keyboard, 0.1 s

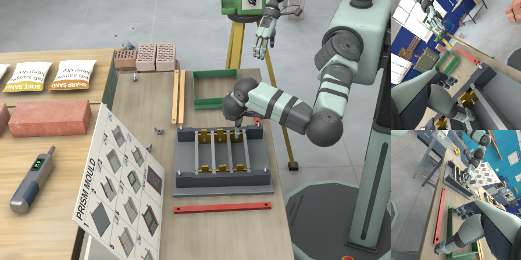R 206 919 1577, 0 100 0, -52 0 -85, 77, tips 13 -7 104, 18 82 106, 4 83 105, -10 82 102. L 77 989 1243, -1 100 7, 4 7 -100, 73, tips 13 2 104, 17 -82 106, 3 -85 105, -10 -85 102. Base. Camera 1065, -3 63 78, 100 5 0

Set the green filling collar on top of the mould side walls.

R> a4 f4 w1 e2 x17 thumb 0 4 -1 middle 0 -4 0 ring 0 -4 0 L> a6 r7 w9 q4 x17 thumb 0 -4 0 middle 0 4 0 ring 0 3 0
